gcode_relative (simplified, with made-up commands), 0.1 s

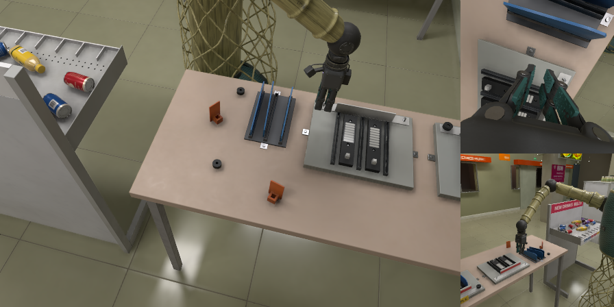R 793 -164 117, 5 -6 -100, -69 72 -8, 20. Base. Camera 1289 -842 990, -47 31 -83, 54 84 1

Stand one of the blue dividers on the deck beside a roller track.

G91 G1 X-9.2 Y-3.6 Z0.7 A-3.9 B-1.1 C7.6 S19.7
